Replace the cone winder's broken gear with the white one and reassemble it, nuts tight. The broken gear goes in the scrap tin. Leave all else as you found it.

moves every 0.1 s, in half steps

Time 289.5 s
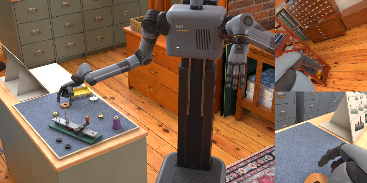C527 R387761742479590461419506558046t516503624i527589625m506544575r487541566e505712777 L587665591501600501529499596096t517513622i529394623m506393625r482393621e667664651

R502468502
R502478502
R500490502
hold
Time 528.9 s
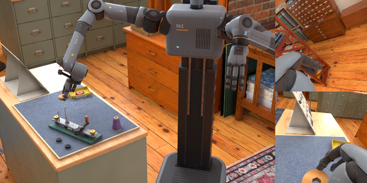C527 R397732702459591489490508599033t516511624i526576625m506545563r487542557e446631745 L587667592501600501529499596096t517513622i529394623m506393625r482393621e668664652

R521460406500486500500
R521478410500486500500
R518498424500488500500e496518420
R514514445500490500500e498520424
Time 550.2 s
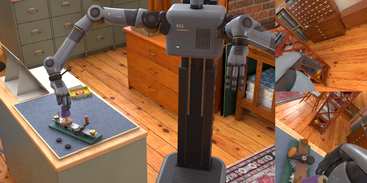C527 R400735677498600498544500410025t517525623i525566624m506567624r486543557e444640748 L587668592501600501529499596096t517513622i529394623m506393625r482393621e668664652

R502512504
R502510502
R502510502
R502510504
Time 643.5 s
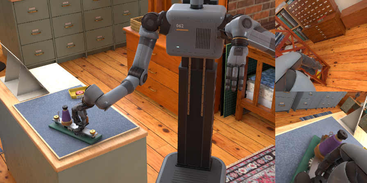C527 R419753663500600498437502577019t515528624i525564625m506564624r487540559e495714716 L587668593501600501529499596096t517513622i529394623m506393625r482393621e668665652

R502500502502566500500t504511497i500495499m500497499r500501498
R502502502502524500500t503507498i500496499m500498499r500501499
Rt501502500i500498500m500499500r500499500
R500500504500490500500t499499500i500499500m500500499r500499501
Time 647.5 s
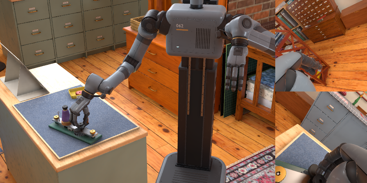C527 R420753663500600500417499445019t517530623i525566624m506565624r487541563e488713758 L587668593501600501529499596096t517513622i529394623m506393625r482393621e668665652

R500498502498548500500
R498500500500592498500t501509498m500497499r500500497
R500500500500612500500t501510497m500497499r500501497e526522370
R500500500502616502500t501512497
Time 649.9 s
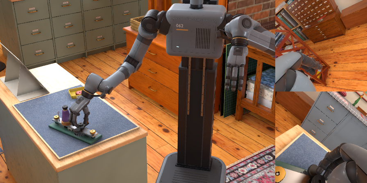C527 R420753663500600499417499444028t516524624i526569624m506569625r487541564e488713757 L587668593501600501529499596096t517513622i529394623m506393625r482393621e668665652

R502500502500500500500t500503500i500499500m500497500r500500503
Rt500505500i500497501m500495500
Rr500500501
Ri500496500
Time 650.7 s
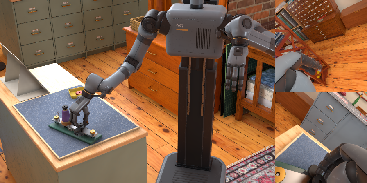C527 R420753663500600499416499446020t517529623i525566624m506564624r487540564e489714757 L587668593501600501529499596096t517513622i529394623m506393625r482393621e668665652

R500500500500592500500t501512497i500495499m500494498r500500497e530528395
R500500498502612500500t501513497r500500497
R500500498502618500500r500500497
R500500500502616502500r500500497e501488357
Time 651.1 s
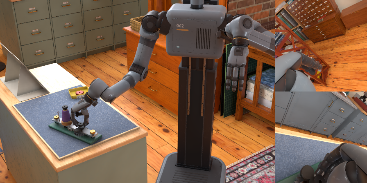C527 R419753663501600499401501510019t516529623i525565624m506563624r487540561e496719735 L587668593501600501529499596096t517513622i529394623m506393625r482393621e668665652

R500500500502616502500
R498500500502618500500r500501497
R500500502502608500500
R502500502502568502500t504512497i500497499
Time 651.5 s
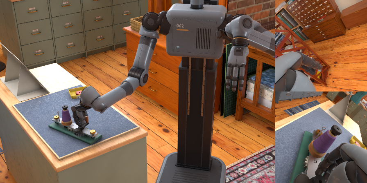C527 R419754663501600498445502583019t515529623i525565624m506564624r487541558e495712710 L587668593501600501529499596096t517513622i529394623m506393625r482393621e668665652

R502500502502524500500t503508498i500498499m500496499
R500500504500504500500t501502500i500499500m500498500
R500500504500492500500t499499500i500499500m500500499r500500501
R500500502500450500500t499499500i500501500m500501500
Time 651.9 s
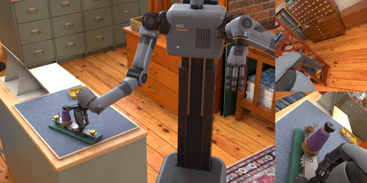C527 R419754663500600499460501592021t516528624i525566625m506564625r487541557e494711707 L587668593501600501529499596096t517513622i529394623m506393625r482393621e668665652

R500502502498408500500t499498500i500502500m500502500e504530574
R502502504498388500500t499498500i500503500m500502500
R502500504498384500500t500497500i500502500m500502500
R502502504498384500500i500501500e484510604
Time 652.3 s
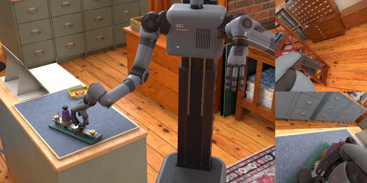C527 R419753663500600499407501537026t515525624i525568625m506567625r487541558e497718730 L587668593501600501529499596096t517513622i529394623m506393625r482393621e668665652

R502502504498384500500t502504500i500497500m500497500r500499509
R502502504498384500500t502505499i500499500m500499499
R502500504498392500500t502509499i500498500m500497499r500499506e446470579
R502498504496434500500t501501500i500497500m500499500r500500502
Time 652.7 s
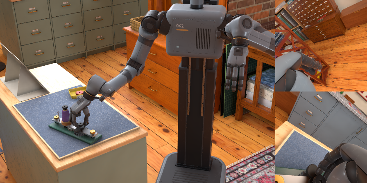C527 R420753663500600500408500462023t517527624i525567625m506566624r487540566e490715754 L587668593501600501529499596096t517513622i529394623m506393625r482393621e668665652

R500500504496478498500t500504499i500498499m500497499
Rt500508498i500495499m500495499r500500498
R500500502500508500500t500513496i500494498m500494497r500500497
R500500502500550500500m500494498
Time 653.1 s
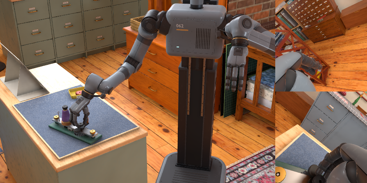C527 R420753663500600499416499446019t517529623i525565624m506564624r487540565e489714757 L587668593501600501529499596096t517513622i529394623m506393625r482393621e668665652

R500500502500592500500r500500497
R500500500500612500500r500500497
R500500500502616500500e511502363
R500500500502618500500r500500497
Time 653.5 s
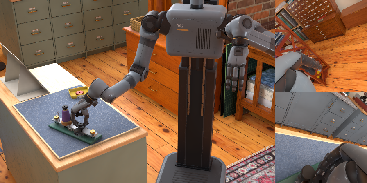C527 R419754663501600498400501510019t516529623i525565624m506564624r487540562e497719735 L587668593501600501529499596096t517513622i529394623m506393625r482393621e668665652

R498500502502618502500
R500500502502616502500
R500500502502608500500t502513497r500501498
R502498502502568500500
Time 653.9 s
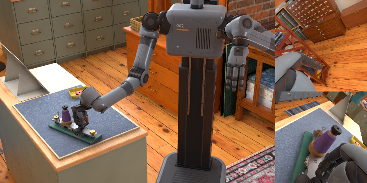C527 R419754663500600498453502588019t515529623i525564624m506564624r487540559e495712710 L587668593501600501529499596096t517513622i529394623m506393625r482393621e668665652

R502498504502524500500t502510498i500497500m500496499
Rt501503500i500499500m500498500r500499501
R502500504500492500500t500499500i500500499m500500499
R502500504500450500500t500499500i500501500m500501500e496514530
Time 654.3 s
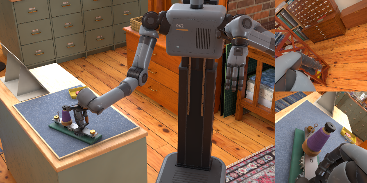C527 R419754663500600499460501592020t516528624i525565624m506565624r487540559e495711707 L587668593501600501529499596096t517513622i529394623m506393625r482393621e668665652

R502500502500408500500t500498500i500502500m500502500
R502500504498388500500
R502502504498384500500
R502502504498384500500i500499500e484510604
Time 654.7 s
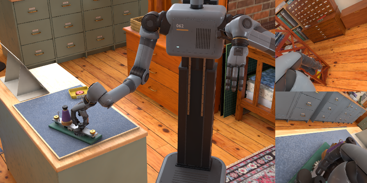C527 R419753663500600499407500537024t516526624i525567624m506566624r487540559e497718730 L587668593501600501529499596096t517513622i529394623m506393625r482393621e668665652

R502502504498384500500t501502500m500497500r500500508
R502502504498384500500t501504500i500501501m500499500
R500500504498392500500t502508499i500499500m500497499r500501505e446472579
R500498504498434500500t501512497i500496499m500496498r500501498
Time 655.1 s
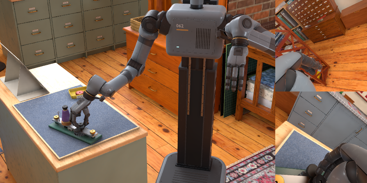C527 R420753663499600500412499453022t517528624i525567625m506565625r487540566e491715754 L587668593501600501529499596096t517513622i529394623m506393625r482393621e668665652

R500498504498478498500t501513496i500495498m500494497r500500497
R500498502498496498500t500513497i500494499m500493498r500500497
R500498500498508500500r500500497
R498498500498550500500
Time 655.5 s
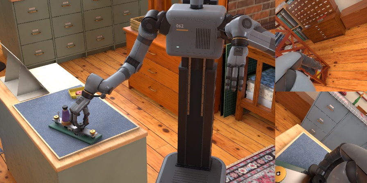C527 R420753663500600499416499446019t517529624i525566625m506564624r487541562e490714756 L587668593501600501529499596096t517513622i529394623m506393625r482393621e668665652

R498500500500592500500r500500497
R500500500500612500500t500511497i500497499m500496499r500500497
R500500500502618500500t500509497i500498499m500498499e513502365
R500502500502618500500t500507498i500500499m500499499r500501498e485484367
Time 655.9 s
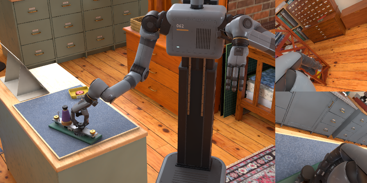C527 R419754663501600498402501521019t516529624i525565624m506564625r487541559e497719735 L587668593501600501529499596096t517513622i529394623m506393625r482393621e668665652

R500502502502616502500t501505499e472468370
R500500504502616502500t502507499i500499500m500496499r500501500
R500498504502610500500t503512497i500496499m500494498r500501500
R502500502502570500500t503514496
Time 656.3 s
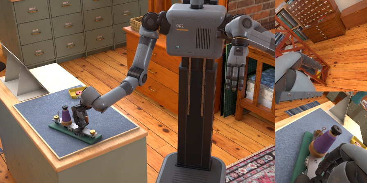C527 R419754663500600498452502588020t515528624i525565624m506564624r487542558e494712711 L587668593501600501529499596096t517513622i529394623m506393625r482393621e668665652

R502500502502524500500t502511497i500497499m500496498
Rt500502500i500499500m500498500
R502500506500492500500t500498500i500501500m500500499r500499500
R502500504500452500500t500498500i500502500m500501500
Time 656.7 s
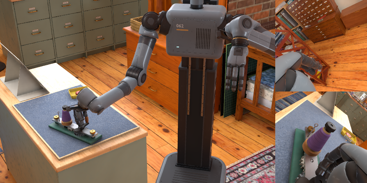C527 R419754663500600499460501592021t515528624i525565624m506565624r487542558e493711709 L587668593501600501529499596096t517513622i529394623m506393625r482393621e668665652

R502500502500408500500t500498500i500503500m500502500e500528574
R502500504500388500500t500497500i500503500m500503500
R502502506498384500500i500501500
R502502506498382500500i500499500
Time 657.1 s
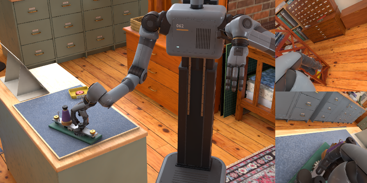C527 R419753663500600499407500537027t515525624i525568624m506568624r487541558e495718732 L587668593501600501529499596096t517513622i529394623m506393625r482393621e668665652

R502502504498384500500t500499500r500500502e470492603
R502502504498384500500t501500500i500500501r500499505
R502500504498392500500r500499506
R502498504498434498500r500499506
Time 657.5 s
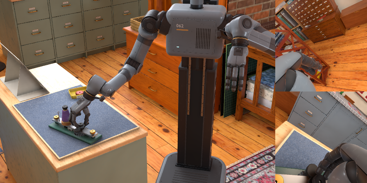C527 R420753663499600500408499461027t516524624i525568625m506568624r487541561e488714756 L587668593501600501529499596096t517513622i529394623m506393625r482393621e668665652

R500500504498478498500i500501500m500501501r500500504
hold
hold
Rt501504500i500496500m500497500r500500501
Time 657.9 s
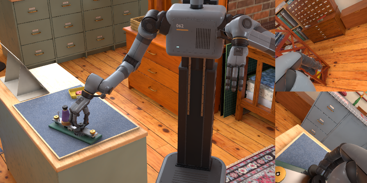C527 R420753663500600499417499444029t516524624i526569625m506569625r487540566e487713758 L587668593501600501529499596096t517513622i529394623m506393625r482393621e668665652

R500500504498500500500t501503500i500498500m500498500
Rt501507499i500496499m500496499r500500499
Rt500501500i500499500m500499500r500500501
Rt500505499i500497499m500497499r500500499
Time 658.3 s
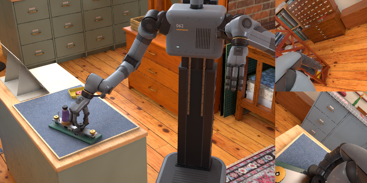C527 R420753663500600499417499444022t517527624i525566625m506566624r487540566e487713758 L587668593501600501529499596096t517513622i529394623m506393625r482393621e668665652

Rt500508498i500495499m500497499r500500497
R502502502500508500500t501509498m500496499r500500497
R500502502500548500500t501509498i500494499r500500497
R500500500500592500500m500497499r500500497e528528395
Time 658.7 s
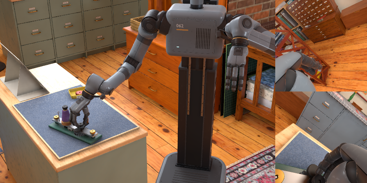C527 R419753663500600499409499458020t517528623i525565624m506564624r487540563e490715755 L587668593501600501529499596096t517513622i529394623m506393625r482393621e668665652

R502500498502612500500t501509498
R500502498502616500500t502511497r500500497
R500500500502618500500t502512497i500494499m500497499r500500497e503492355
R500500500502618500500t503513497
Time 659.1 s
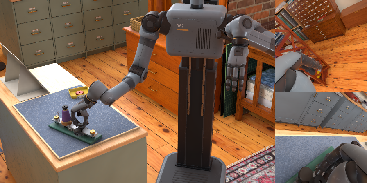C527 R419754663501600498405501532019t516528623i525564625m506564624r487540560e495718730 L587668593501600501529499596096t517513622i529394623m506393625r482393621e668665652

R498500502502616500500i500494498r500501498
R500500502502608500500r500501498
R502500502502568500500t504512497
R502500502502524500500t503509498i500496499m500498499
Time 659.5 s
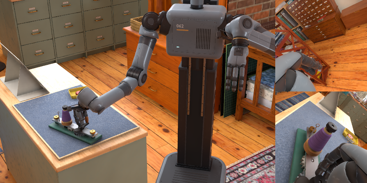C527 R419754663500600498461502592019t516529623i525565624m506564624r487541557e494711708 L587668593501600501529499596096t517513622i529394623m506393625r482393621e668665652

Rt501502500i500498500m500499500r500500501
R500500504500490500500t499499500i500499500m500500499
R500500502500450500500t499498500i500501500m500501500
R500502502498408502500t500498500m500502500e502530574
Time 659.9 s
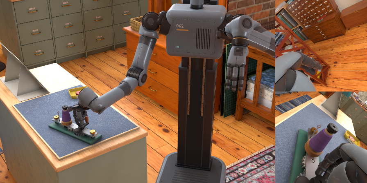C527 R419754663500600499455501589021t516527624i525565625m506565624r487541558e494713712 L587668593501600501529499596096t517513622i529394623m506393625r482393621e668665652

R502502502498388500500t500498500i500502500m500503500
R504502504500384500500t500498500i500502500
R502500504498384500500e482506604
R502502504498384500500t501504500i500497500m500498501r500499509
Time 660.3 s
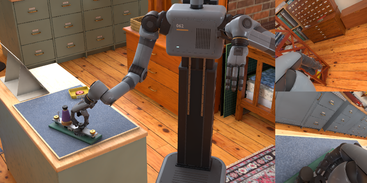C527 R419753663500600500401500515026t515525624i525567625m506568624r487541558e494718738 L587668593501600501529499596096t517513622i529394623m506393625r482393621e668665652

R502502504498384500500i500498500m500500501r500499508
R502500504498392500500t502508498i500496499m500498499r500499506e446468579
R500498506496434500500t501501500i500499500m500499500r500500502
Rt500505499i500497499m500497499
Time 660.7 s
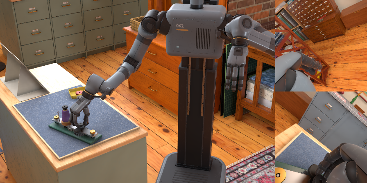C527 R420753663499600499416499445021t517529623i525566625m506566624r487540566e487713758 L587668593501600501529499596096t517513622i529394623m506393625r482393621e668665652

R498500502498498498500t500509498i499494499m500495499r500500498
R500500502500508498500t500513497i499492498m500494498r500500497
R500500502500550498500
R498500502500592500500t501513496r500500497
